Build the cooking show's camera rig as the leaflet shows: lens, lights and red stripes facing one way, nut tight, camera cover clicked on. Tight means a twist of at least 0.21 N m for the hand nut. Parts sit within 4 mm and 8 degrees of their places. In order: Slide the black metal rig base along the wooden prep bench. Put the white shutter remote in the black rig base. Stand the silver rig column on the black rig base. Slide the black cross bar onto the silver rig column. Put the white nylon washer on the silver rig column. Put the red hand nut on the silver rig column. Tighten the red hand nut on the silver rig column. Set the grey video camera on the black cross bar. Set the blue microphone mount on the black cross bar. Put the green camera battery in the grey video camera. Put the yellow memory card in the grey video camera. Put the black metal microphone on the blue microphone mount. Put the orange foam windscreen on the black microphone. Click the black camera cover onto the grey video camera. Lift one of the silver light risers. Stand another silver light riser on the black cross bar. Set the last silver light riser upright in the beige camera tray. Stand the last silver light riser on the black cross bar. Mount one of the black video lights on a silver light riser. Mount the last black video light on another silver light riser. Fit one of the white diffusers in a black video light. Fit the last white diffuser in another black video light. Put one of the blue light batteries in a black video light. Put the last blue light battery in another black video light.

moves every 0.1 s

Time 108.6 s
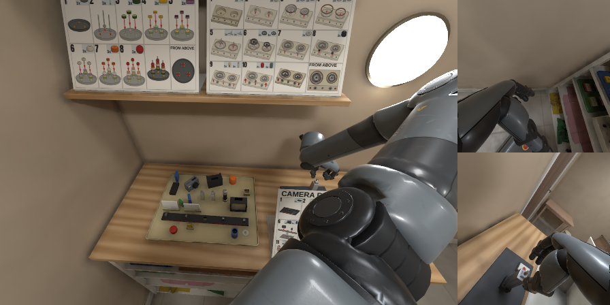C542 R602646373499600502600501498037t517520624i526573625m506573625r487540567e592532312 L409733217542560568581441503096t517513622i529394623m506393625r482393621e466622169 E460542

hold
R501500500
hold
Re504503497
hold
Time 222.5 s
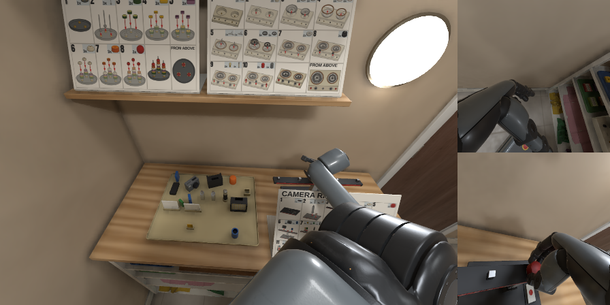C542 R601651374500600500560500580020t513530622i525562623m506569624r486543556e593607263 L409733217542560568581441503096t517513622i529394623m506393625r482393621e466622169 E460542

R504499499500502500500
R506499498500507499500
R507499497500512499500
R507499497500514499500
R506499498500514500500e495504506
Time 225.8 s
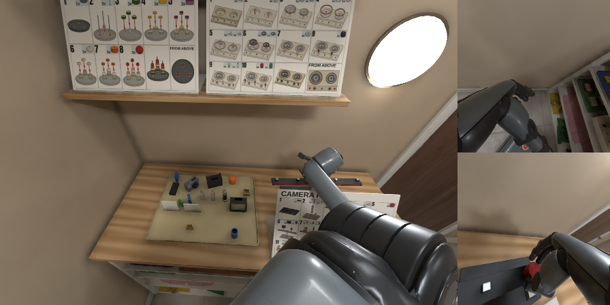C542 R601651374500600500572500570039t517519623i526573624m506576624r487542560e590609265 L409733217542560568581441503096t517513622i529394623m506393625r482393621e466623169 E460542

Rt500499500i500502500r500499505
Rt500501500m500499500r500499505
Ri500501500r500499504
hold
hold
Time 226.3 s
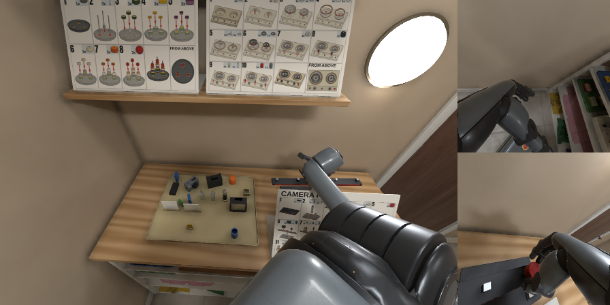C542 R600651374500600500572500570040t517518623i526575625m506575625r487541566e590609265 L409733217542560568581441503096t517513622i529394623m506393625r482393621e466623169 E460542

R503491499t500496500i500504500m500504500
R505482498
R499474499500498500500
R489469501500496500500
R473472503500491500500 L500500500
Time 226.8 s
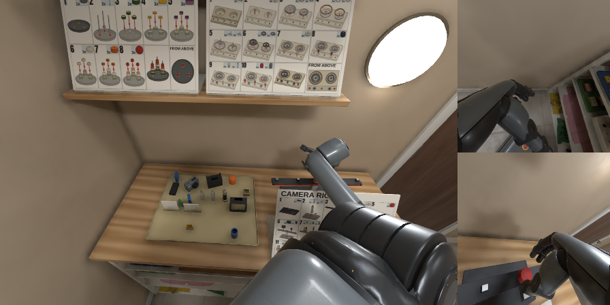C542 R599641373500600500569500572048t517515623i526578625m506579625r487541566e592607266 L409733217542560568581441503096t517513622i529394623m506393625r482393621e466623169 E460542

R458479505500487500500e504496508
R450484506499485500500e503496511
R449485507500484500500
R449488506500484500500
R449489506500484500500
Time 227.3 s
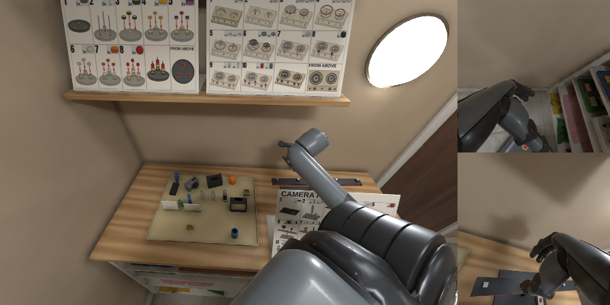C542 R571631377501600500544500590048t517515623i526579625m506579625r487541566e592606272 L409733217542560568581441503096t517513622i529394623m506393625r482393621e466623169 E460542

R448491506500484501500
R448493506500484501500
R448496506500483500500e496498523
R448499506500483500500e495498524
R448502506500484501500e491500524
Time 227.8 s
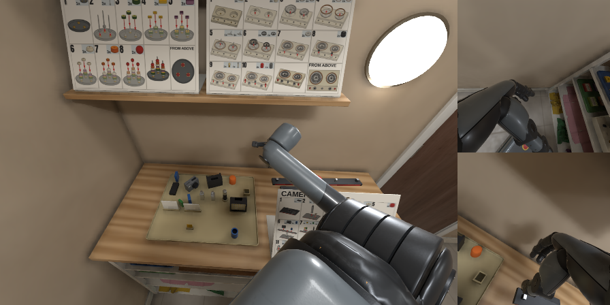C542 R542629381501600500514500599048t517515623i526579625m506579625r487541566e590606284 L409733217542560568581441503096t517513622i529394623m506393625r482393621e466622169 E460542

R448505507500484501500
R448508506500484501500
R449510506500484501500
R450514506500484501500
R451517506500484500500
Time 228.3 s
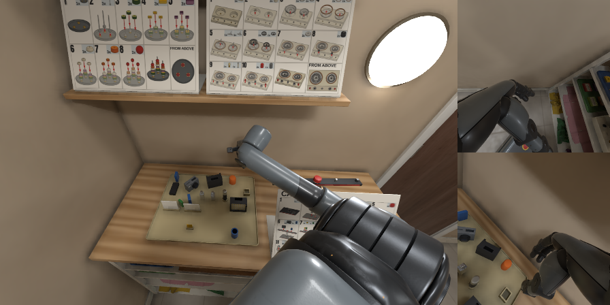C542 R517634384501600500487500599048t517515623i526579625m506579625r487541566e582607297 L409733217542560568581441503096t517513622i529394623m506393625r482393621e466623169 E460542

R451519505500485501500
R452521505500485501500
R453524505501485501500
R453525506501486501500
R454526505500486501500
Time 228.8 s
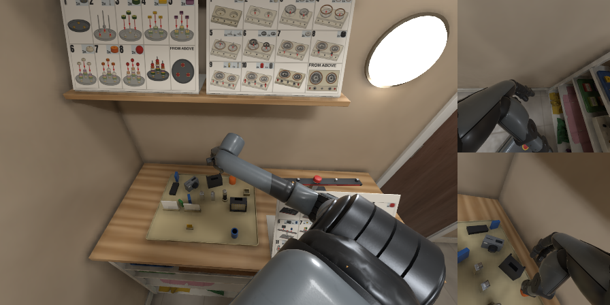C542 R488647388501600500457500590048t517515623i526579625m506579625r487541566e568609307 L409733217542560568581441503096t517513622i529394623m506393625r482393621e466623169 E460542

R455528505500486501500
R456530505501486501500
R456530505500487501500
R457529505500487501500
R460528504501488501500
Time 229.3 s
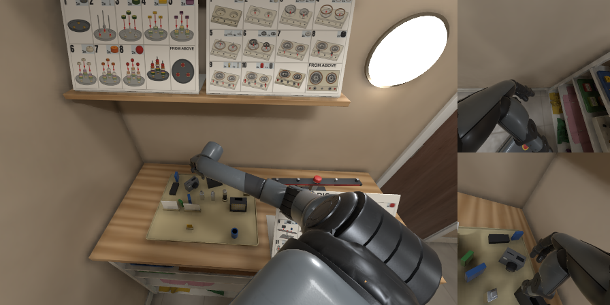C542 R466661391501600500437501578048t517515623i526579625m506579625r487541566e550610315 L409733217542560568581441503096t517513622i529394623m506393625r482393621e466623169 E460542

R467524503501490501500
R474520502500492501500
R482514501500494501500
R490508501
R495504500501499500500
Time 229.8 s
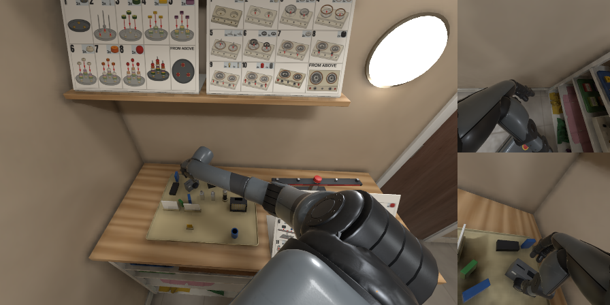C542 R453671392500600500427500568048t517515623i526579625m506579625r487541566e538609318 L409733217542560568581441503096t517513622i529394623m506393625r482393621e466623169 E460542

R498502500500499500500
hold
hold
R500500500
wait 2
R498505500
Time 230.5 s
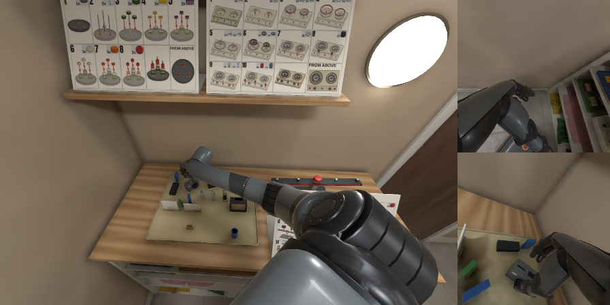C542 R453672393500600500427500568048t517515623i526579625m506579625r487541566e537609318 L409733217542560568581441503096t517513622i529394623m506393625r482393621e466623169 E460542

R496510501
R495516501501501500500
R496519501
R498518500
R500513500
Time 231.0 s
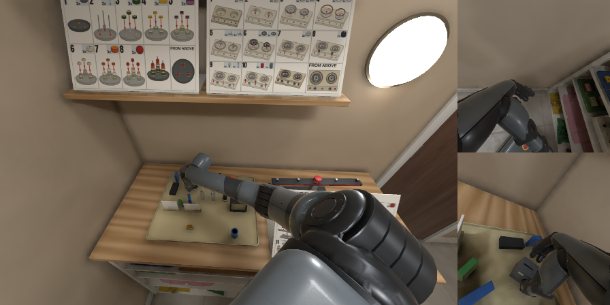C542 R451680393501600501427500569048t517515623i526579625m506579625r487541566e532609317 L409733217542560568581441503096t517513622i529394623m506393625r482393621e466623169 E460542

hold
R500501500
hold
Rt500504500i500497500m500497500
Rt500506500i500495500m500495500
Rm500495500
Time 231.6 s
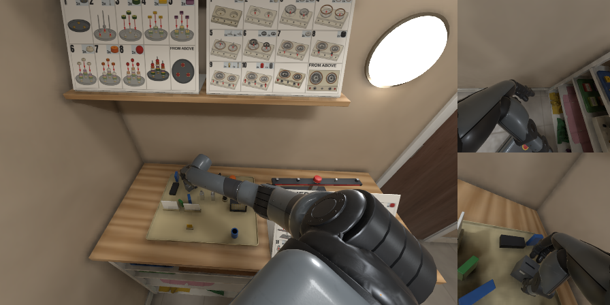C542 R451681393500600501427500569043t517517623i526576625m506577625r487541566e531609317 L409733217542560568581441503096t517513622i529394623m506393625r482393621e466623169 E460542

Rt500504500i500495500m500495500
Rt500503500i500495500m500495500
Rt499503500i500495500m500495500
Rt499503500i500495500m500495500
Rt499504500i500495500m500495500
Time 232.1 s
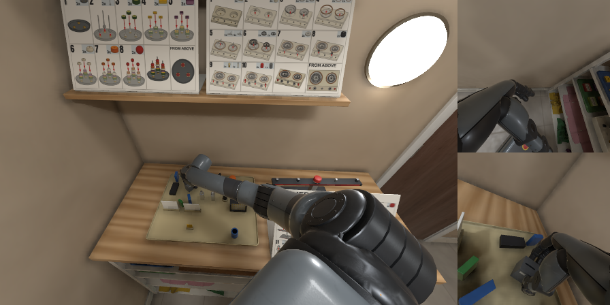C542 R451681393500600501427500569031t517522623i526569625m506570625r487541566e531609317 L409733217542560568581441503096t517513622i529394623m506393625r482393621e466623169 E460542

Rt500504500i500495500m500499500
Rt501505499i500498499m500498499
Rt501514497i500495498m500494497r500500498
Rt502522494i499491497m500489496r500500497
Rt501516496i499493498m500492497
Rt501516496i499492498m500491497r500500497
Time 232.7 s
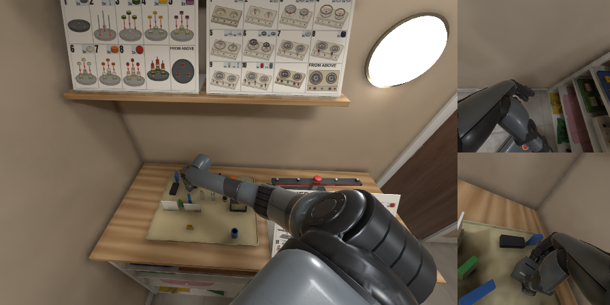C542 R451681393501600501427500569027t517524623i525567624m506568624r487541564e531609317 L409733217542560568581441503096t517513622i529394623m506393625r482393621e466623169 E460542

Rr500500497
R500499500
R500497500r500500497
R500494500
R500492500
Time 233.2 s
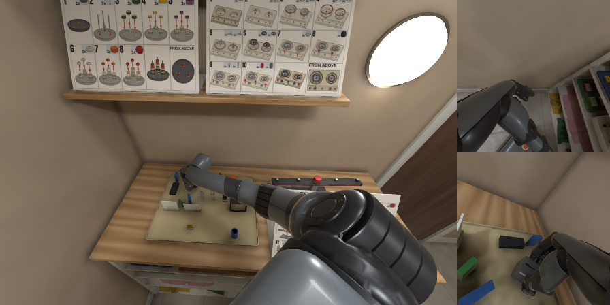C542 R451680393500600501427500568027t517524623i525567624m506568624r487541559e532609317 L409733217542560568581441503096t517513622i529394623m506393625r482393621e466622169 E460542

R500492499r500501498
R500493499
R500495500t502518495i499491498m500490497r500501498
Rt502521495i499490498m500489497r500501499
Rt502523493i499489497m500488496r500501499
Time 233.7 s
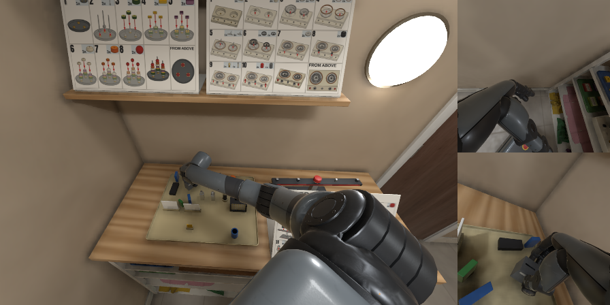C542 R451678393500600501427500569027t517524623i525567625m506568625r487542557e533609317 L409733217542560568581441503096t517513622i529394623m506393625r482393621e466623169 E460542

hold
R500498500
R501492500
R502484501
R506475502500502500500
R512469504500504500500
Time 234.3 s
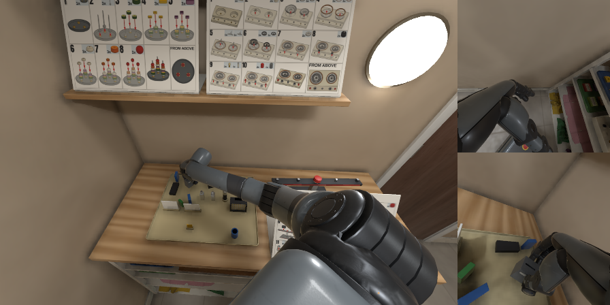C542 R452671393500600501428500569027t517524623i525567624m506568625r486543557e536609318 L409733217542560568581441503096t517513622i529394623m506393625r482393621e466622169 E460542

R524468509500507500500
R534471512500511500500e527495503
R541475513500513500500e530496500
R546479512500513500500
R548482509499513499500
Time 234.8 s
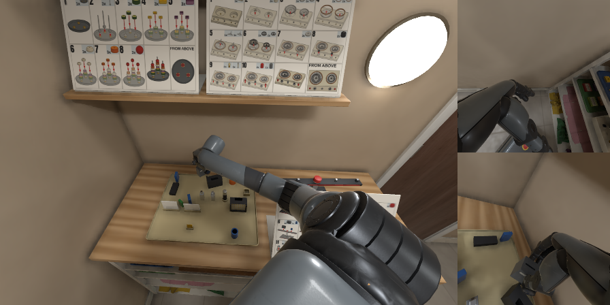C542 R471657399500600501443499582027t517524623i525567624m506568625r486543557e551608317 L409733217542560568581441503096t517513622i529394623m506393625r482393621e466623169 E460542

R548483505500513499500
R549484501500512500500
R550485498500511500500
R550486495500510499500
R549487493500510499500
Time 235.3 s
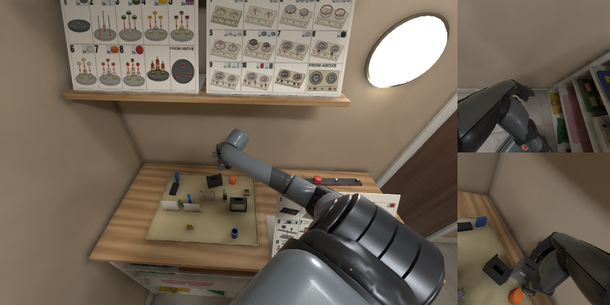C542 R495649399500600501461499592027t517524623i525567624m506568625r486543557e569606310 L409733217542560568581441503096t517513622i529394623m506393625r482393621e466623169 E460542

R549488491499509499500
R549488489499509499500
R549489487500508500500
R549489486500508500500
R549490485500508499500
